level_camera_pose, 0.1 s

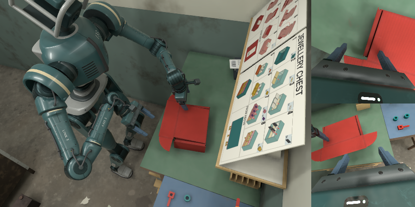R -127 877 518, 68 70 -23, -31 0 -95, 88. L 64 930 689, 26 96 11, -17 16 -97, 93. Base. Camera 1041, -9 81 59, 99 11 0
R468719380568570477469500405088 L516732422526596511483516403093 B500500500

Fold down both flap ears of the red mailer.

R468718379561576479469499405088 L513736423526596514506513401093
